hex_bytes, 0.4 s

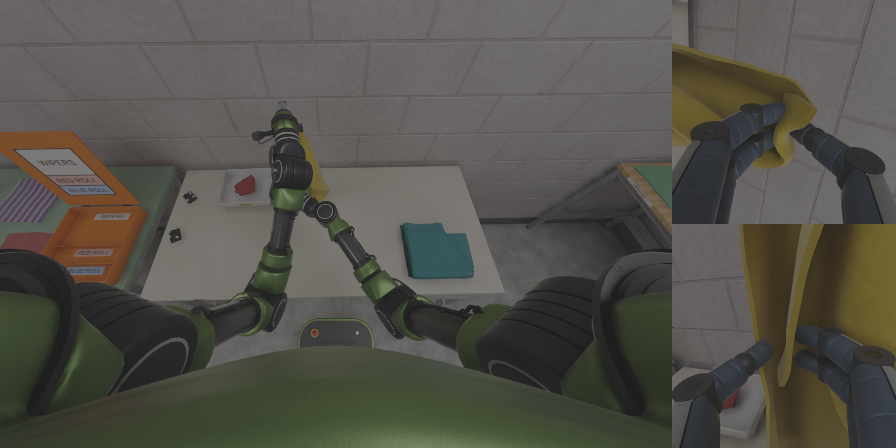R -161 623 550, -30 3 95, 95 0 30, 17, tips 0 -17 146, 12 17 147, -12 17 147. L -143 433 573, -16 42 89, -8 -91 42, 0, tips 0 10 145, 12 -7 146, -12 -6 147. Base. Head 0 62. Camera 1824, 0 88 47, 100 0 0

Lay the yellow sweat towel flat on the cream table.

80481A842800800800DD5800800800800800800800800800800800800800800800FFF800800800800800800800800800800800800800800
